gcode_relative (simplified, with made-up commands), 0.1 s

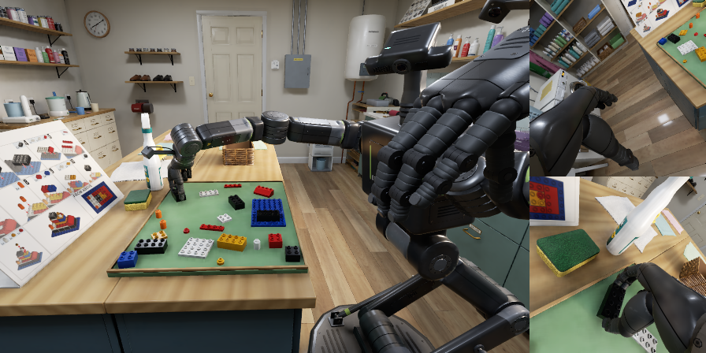R 707 -176 35, 0 0 -100, 44 -90 0, 58, tips 16 10 125, 24 83 125, 6 83 125, -10 42 57, -22 42 52. L 328 450 295, 0 0 -100, -100 0 0, 96, tips 15 12 123, 21 -106 124, 4 -106 125, -13 -107 122, -28 -104 102. Base. Camera 513 646 392, -11 -93 -35, -99 11 1

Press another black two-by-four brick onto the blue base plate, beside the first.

T1 G91 G1 X-10.2 Y6.4 Z5.1 A-0.1 B0.0 C1.9 S43.1
